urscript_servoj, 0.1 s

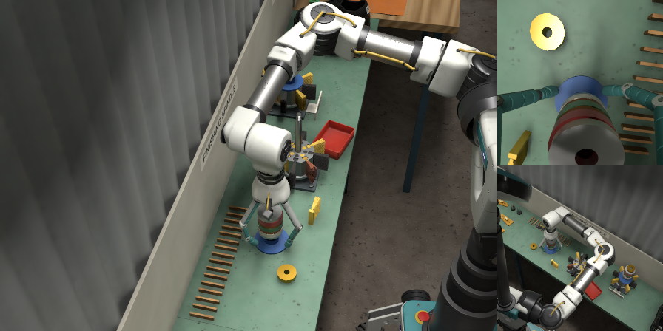R joints 108 19 -103 91 -79 80 -80, 518 42 21, 0 1 -100, 86 -51 0, 71, tips 0 -42 199, 37 21 199, -36 21 199. Torso joints 262. Camera 435 956 1195, 10 -69 -71, -99 -10 -4
servoj([1.8859, 0.3337, -1.8038, 1.5810, -1.3831, 1.4015, -1.3949])
rq_move(151)
set_thumb([0.000, -0.042, 0.199])
set_index([0.037, 0.021, 0.199])
set_middle([-0.036, 0.021, 0.199])
set_torso([0.262])

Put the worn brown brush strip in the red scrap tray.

servoj([1.8985, 0.3361, -1.7947, 1.5819, -1.3717, 1.4151, -1.3964])
